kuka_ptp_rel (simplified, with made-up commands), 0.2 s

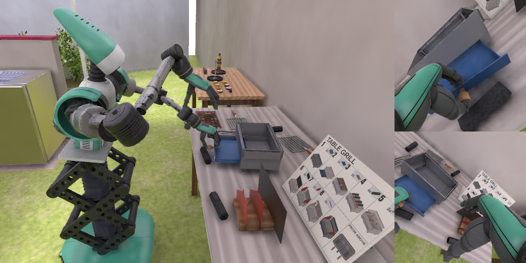R joints 115 52 -72 115 -100 97 -120, 474 -150 356, 0 0 -100, 100 0 0, 96, tips 15 -12 123, 21 106 124, 4 106 125, -13 107 122, -28 104 102. L joints 68 35 -75 107 23 -71 66, 560 33 59, 19 -2 -98, -97 15 -19, 32, tips 16 -23 124, 23 -70 126, 6 -70 126, -10 -43 56, -22 -42 51. Torso joints 227. Base. Camera 372 -1067 709, 9 89 -45, 100 -9 2

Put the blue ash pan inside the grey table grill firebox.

L: PTP_REL {A1 0.57, A2 -1.20, A3 0.52, A4 -3.96, A5 1.13, A6 2.70, A7 -2.27}
L: GRIP(17.1)
